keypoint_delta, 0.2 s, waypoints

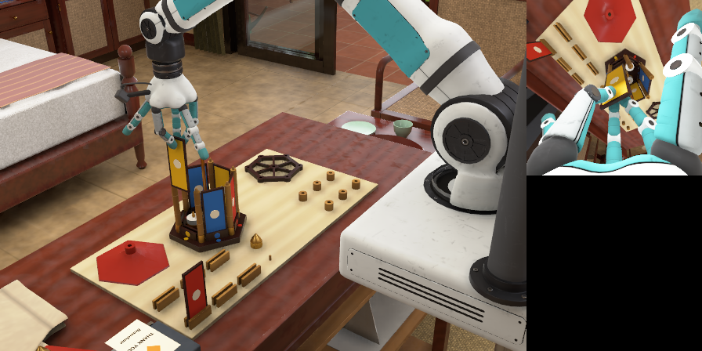R -208 590 1229, 0 100 0, 58 0 82, 5, tips 0 -9 147, 109 -36 133, 7 9 147, -7 8 147, -109 -36 133. Base. Camera 875, -2 49 87, 100 4 0

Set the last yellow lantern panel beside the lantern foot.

R497547507502499505498499495t500503499i500500500m498498499r502497499l500500500 B500500500
